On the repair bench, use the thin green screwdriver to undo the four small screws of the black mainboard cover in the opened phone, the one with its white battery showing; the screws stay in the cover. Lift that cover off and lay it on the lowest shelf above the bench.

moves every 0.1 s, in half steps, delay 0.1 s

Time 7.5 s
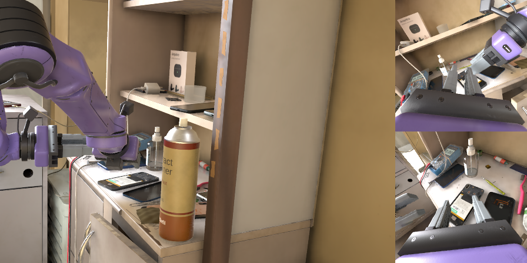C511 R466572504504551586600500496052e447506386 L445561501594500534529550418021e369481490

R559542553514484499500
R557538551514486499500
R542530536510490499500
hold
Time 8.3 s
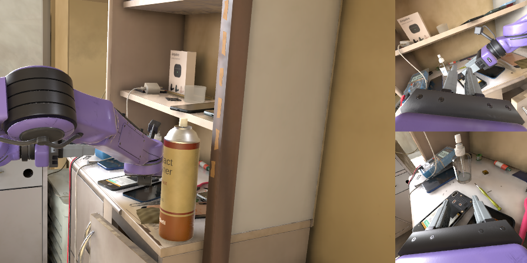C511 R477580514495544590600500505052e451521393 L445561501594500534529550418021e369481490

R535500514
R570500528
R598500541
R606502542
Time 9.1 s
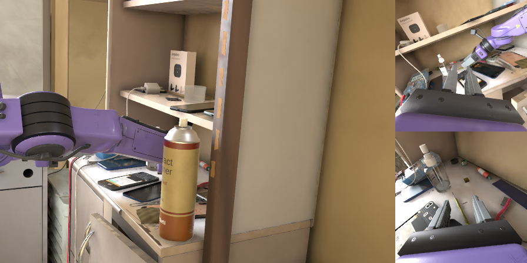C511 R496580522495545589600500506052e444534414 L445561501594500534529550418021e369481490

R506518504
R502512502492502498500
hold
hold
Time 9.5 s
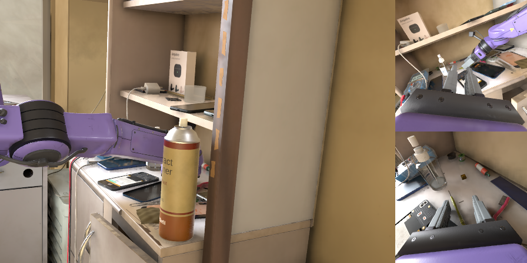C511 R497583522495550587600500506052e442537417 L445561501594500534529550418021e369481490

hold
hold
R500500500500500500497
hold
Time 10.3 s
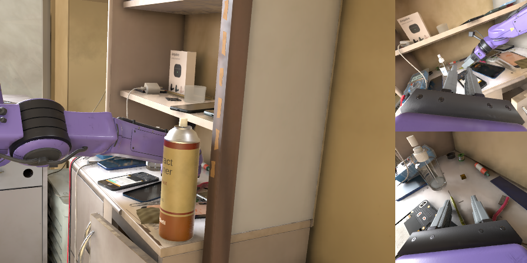C511 R497583522495550587600500505043e442536417 L445561501594500534529550418021e369481490

R500500500500500500497
hold
R500500500500500500497
hold
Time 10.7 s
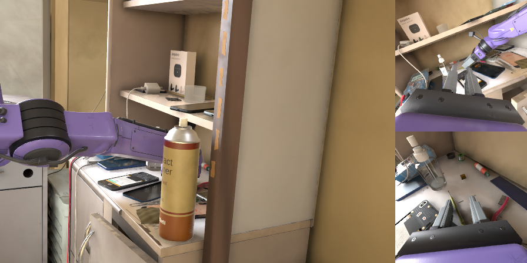C511 R497583522495550587600500505037e442536417 L445561501594500534529550418021e369481490

R500500500500500500497
hold
R500500500500500500497
hold
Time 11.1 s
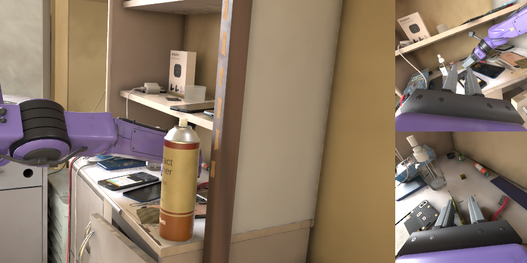C511 R497583522495550587600500505032e442536417 L445561501594500534529550418021e369481490

R500500500500500500497
hold
R500500500500500500497
hold
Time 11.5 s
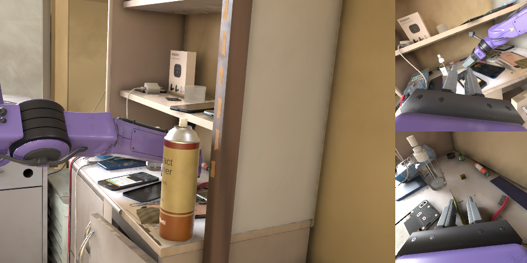C511 R497583522495550587600500505026e442536417 L445561501594500534529550418021e369481490

R500500500500500500497
hold
R500500500500500500497
hold
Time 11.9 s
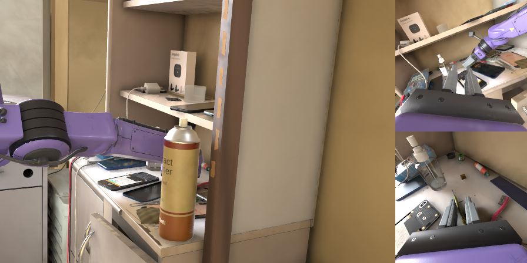C511 R497583522495550587600500505020e442536417 L445561501594500534529550418021e369481490

R500500500500500500497
hold
R500500500500500500497
hold
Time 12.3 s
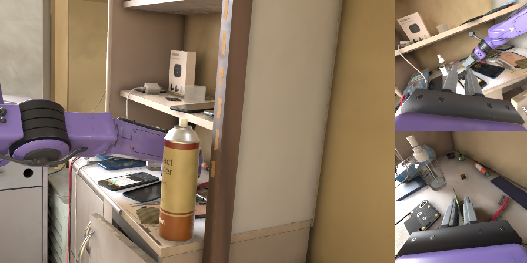C511 R497583522495550587600500505014e442536417 L445561501594500534529550418021e369481490

R500500500500500500497
hold
R500500500500500500497
hold
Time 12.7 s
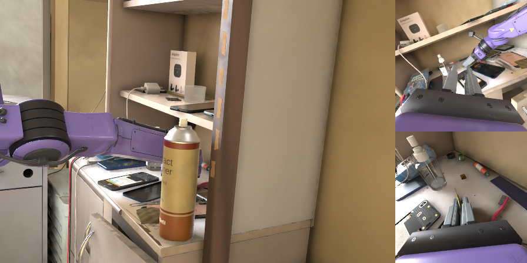C511 R497583522495550587600500505006e442536417 L445561501594500534529550418021e369481490

R500500500500500500497
hold
hold
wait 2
R500500500500500500509
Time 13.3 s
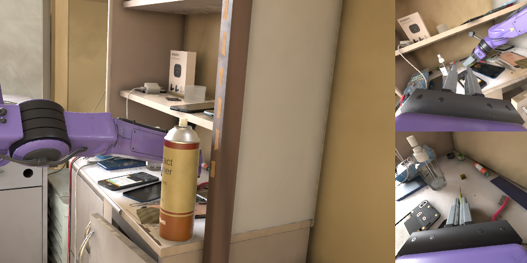C511 R497583522495550587600500505004e442536417 L445561501594500534529550418021e369481490

hold
hold
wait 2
R500500500500500500490
hold
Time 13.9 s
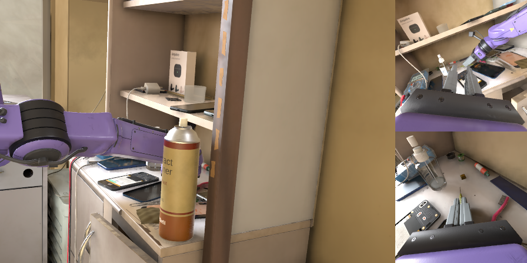C511 R497583522495550587600500505005e442536417 L445561501594500534529550418021e369481490

Re502506494
R500496500502500500500
R500486500508500500500
R496480498512500499500
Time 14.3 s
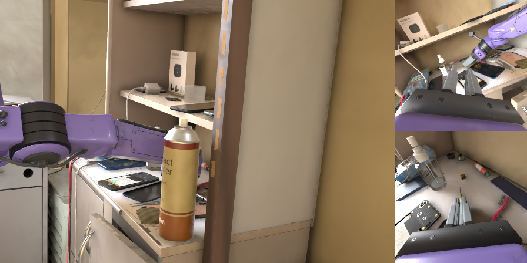C511 R497582522495549587600500505004e442537416 L445561501594500534529550418021e369481490

R490480497512500499500
R471486489
R443492479
R412496469
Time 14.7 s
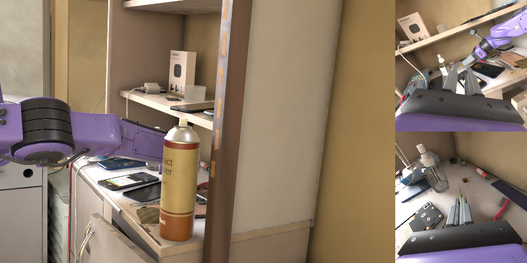C511 R494580521496544590600500505004e446532409 L445561501594500534529550418021e369481490

R390496460
R382492458496496500500
R392480460484492501500
R408468463470488498500
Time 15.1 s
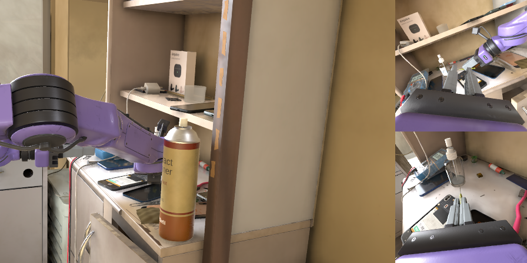C511 R478579515495545589600499506004e450521395 L445561501594500534529550418021e369481490

R422458464458486496500
R434454465450484495500
R444452465448486495500
R454452466446486493500
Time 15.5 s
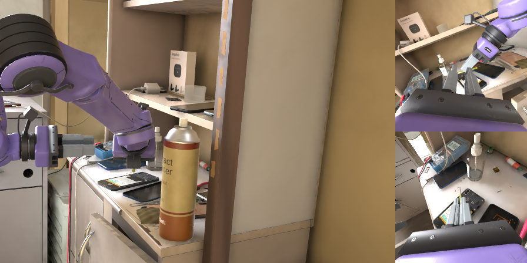C511 R466572510490564576599499514004e442500399 L445561501594500534529550418021e369481490

R460452470445488491500
R467452474445488489500
R471452477445488487500
R475452481445488487500
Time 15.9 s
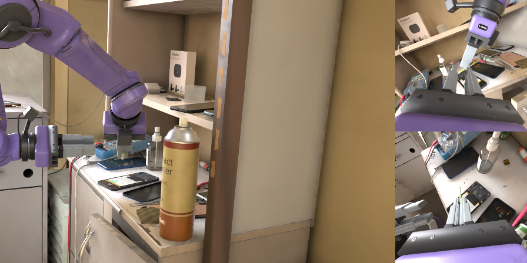C511 R460565506489583555598499521004e428487408 L445561501594500534529550418021e369481490

R477454483445488487500
R477454483445490485500e449498559
R479452483447490485500e459508554
R479452483447490485500
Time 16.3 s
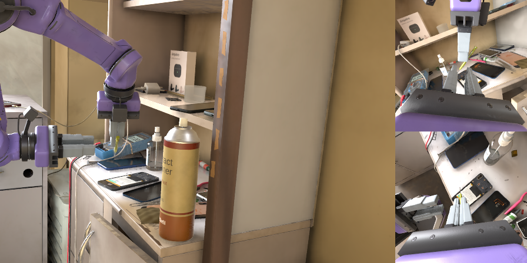C511 R457558503493596529596499527004e419486417 L445561501594500534529550418021e369481490

R479450483447488487500
R481456483451490487500
R485468489466492492500e488528537
Re495518518
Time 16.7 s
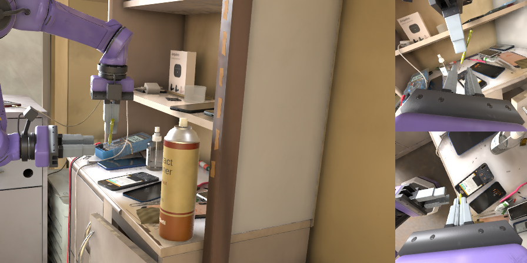C511 R454551501499600503594499533004e415490425 L445561502594500534529550418021e369481490

hold
hold
hold
hold
L520502509e508512532
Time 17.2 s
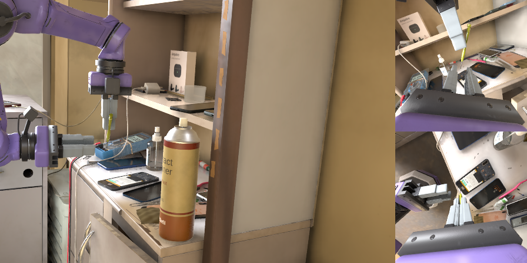C511 R453550500500600500594500534004e415491426 L445561501594500534529550418021e369481490

L543504518500502498500e514522545
L553506523e516526547
L547504520
L531502512
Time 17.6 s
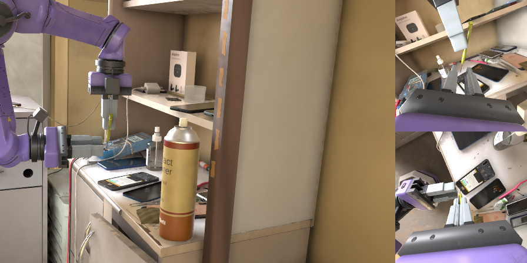C511 R453550500500600500594500534004e415491426 L452562504594499533529549418021e371484496

L516498505
hold
hold
hold
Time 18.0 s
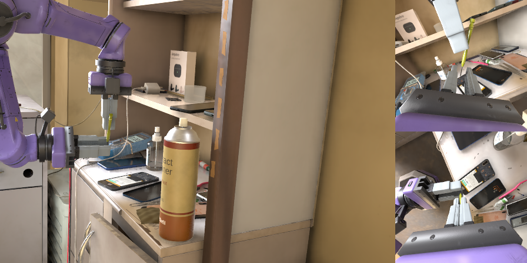C511 R453550500500600500594500534004e415491426 L454562505594499533529550418021e372484498

L500500500500500498479
hold
hold
hold
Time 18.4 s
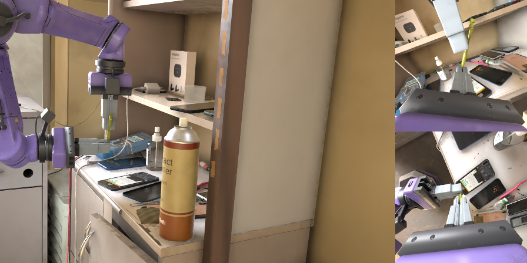C511 R453550500500600500594500534004e415491426 L454562505594498533529549418000e372485497

hold
hold
R500498500500500500515
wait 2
R500500500
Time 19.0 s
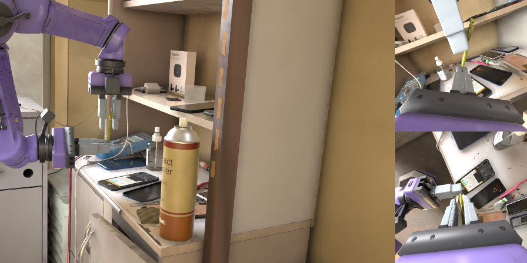C511 R453550500500600500594500534019e415491426 L454562505594498533529549418000e372485497

R500502500 L500498498494500498500
R500506500 L502496494480500495500
R500510500 L503494490467500490500
R500510500 L503492488459500488500
R500512500 L503490488455500486500
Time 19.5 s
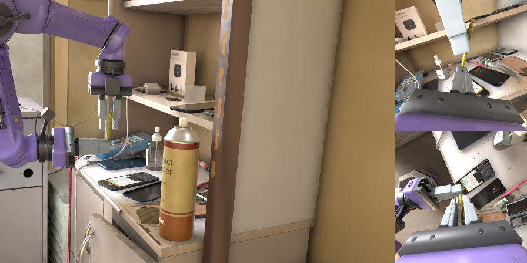C511 R453551500500600500594500534019e415491426 L454561504594499533531540413000e371485501

R500510498 L503490488455500486500
R500512498 L503490488453500484500
R500512500 L503490488453500484500e494510536
L503492490461500488500
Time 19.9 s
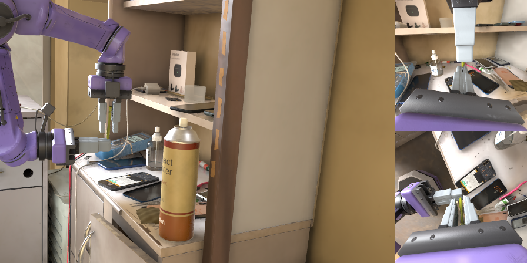C511 R453552500500600500594500534019e415491426 L454560502594500533533515407000e370486508

R500506500 L504496494476500491500
L502498496
hold
hold
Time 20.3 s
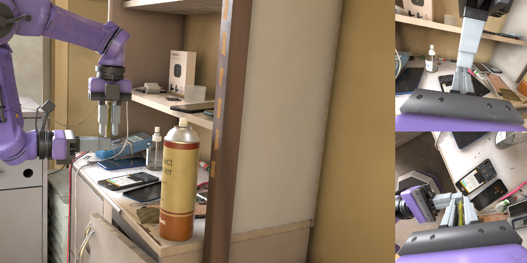C511 R453554500500600500594500534019e415491426 L455559501594500534534501406000e370487510

hold
R500500500500500500481
hold
hold
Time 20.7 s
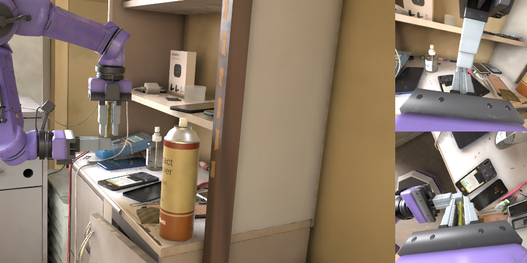C511 R453554500500600500594500534007e415491426 L455559501594500534534500406000e370487510

hold
hold
hold
L500498500500500502528
hold
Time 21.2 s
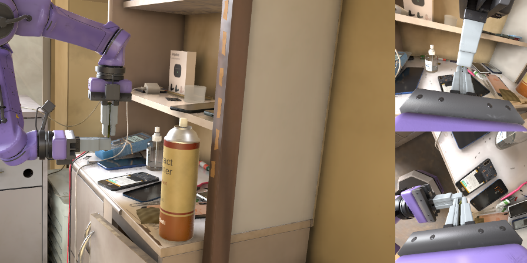C511 R454554500500600500594500534007e415491426 L455559501594500533533500406015e370487510

hold
hold
L490508497498498500500
L476520491498496502500
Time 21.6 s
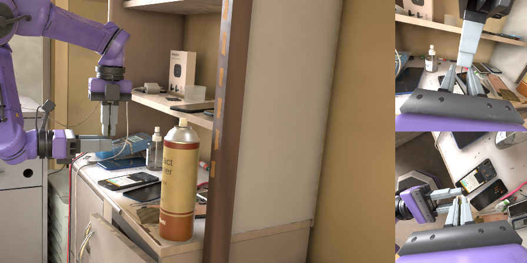C511 R454554500500600500594500534007e415491426 L455559501594500534534501406028e369487510

L471532489494492506511
L482540491493484512500
L496544496489476519512
L508546502485470523500
